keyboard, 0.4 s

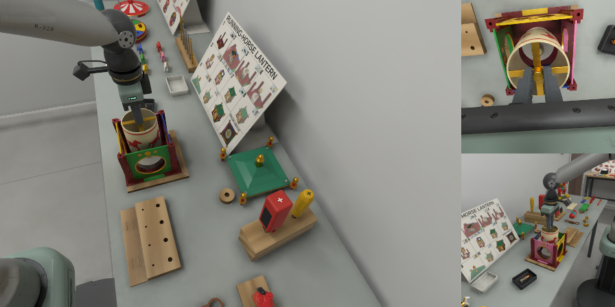R -200 490 489, 0 100 0, -35 0 94, 14. Base. Camera 684, 6 79 61, 100 -8 0

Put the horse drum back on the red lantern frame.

> f2 x14
